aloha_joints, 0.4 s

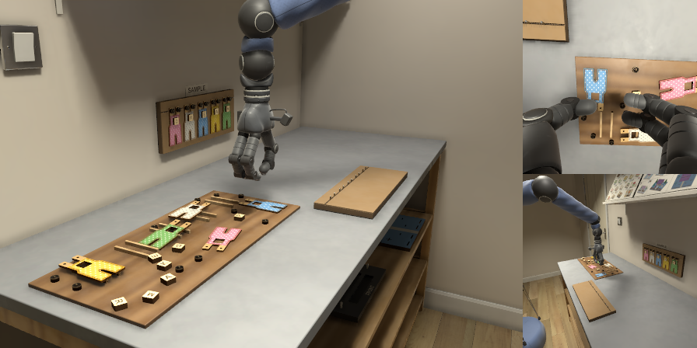R joints 101 37 -124 85 -64 11 46, 855 -325 97, -1 0 -100, -5 100 1, 39, tips 0 -31 159, 15 30 159, -15 30 159. Torso joints 764. Base. Camera 283 590 418, 50 -82 -28, -85 -52 1
[1.765, 0.642, -2.165, 1.490, -1.112, 0.199, 0.797, 0.25, 0.000, -0.031, 0.159, 0.015, 0.030, 0.159, -0.015, 0.030, 0.159, 0.764, 0.000, 0.000, 0.000]

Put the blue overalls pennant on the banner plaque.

[1.708, 0.642, -2.185, 1.366, -1.072, 0.210, 0.696, 0.30, 0.000, -0.035, 0.159, 0.015, 0.034, 0.160, -0.015, 0.034, 0.160, 0.764, 0.000, 0.000, 0.000]
